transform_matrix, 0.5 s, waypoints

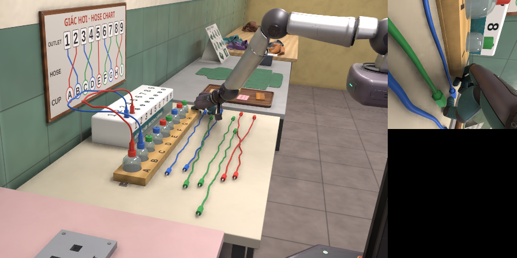R 681 -296 2, 1 -74 -68, 100 2 0, 14, tips 17 26 106, 17 67 108, 7 43 74, -10 40 66, -21 39 60. Base. Camera 368 1385 566, 19 -92 -35, -97 -23 6
matrix: -0.017 1.000 0.014 0.681 0.677 0.022 -0.735 -0.296 -0.735 -0.003 -0.678 0.002; gripper: 0.014; thumb: 0.017 0.026 0.106; index: 0.017 0.067 0.108; middle: 0.007 0.043 0.074; ring: -0.010 0.040 0.066; little: -0.021 0.039 0.060
base: 0.000 0.000 0.000

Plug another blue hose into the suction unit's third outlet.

matrix: -0.025 1.000 0.019 0.680 0.680 0.031 -0.732 -0.296 -0.732 -0.005 -0.681 -0.005; gripper: 0.007; thumb: 0.017 0.031 0.106; index: 0.017 0.063 0.107; middle: 0.007 0.043 0.073
